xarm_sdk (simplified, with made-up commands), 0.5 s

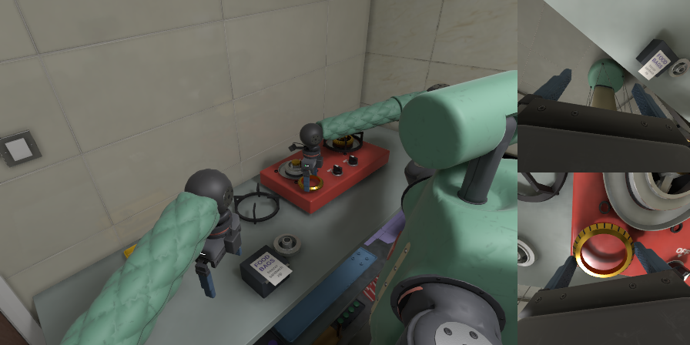R 480 -516 120, 0 0 -100, 0 -100 0, 104. L 487 145 319, 0 0 -100, 0 -100 0, 110. Base. Camera 193 521 863, 38 -75 -54, -91 -40 -7
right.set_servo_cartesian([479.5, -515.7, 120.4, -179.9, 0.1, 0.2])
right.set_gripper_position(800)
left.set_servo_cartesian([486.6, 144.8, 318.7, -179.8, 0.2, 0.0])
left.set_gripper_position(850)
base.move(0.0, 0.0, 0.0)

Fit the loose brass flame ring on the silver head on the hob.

right.set_servo_cartesian([531.1, -570.0, 176.1, -179.7, 0.3, 10.1])
right.set_gripper_position(723)
left.set_servo_cartesian([486.4, 145.2, 318.7, -179.9, 0.1, 0.0])
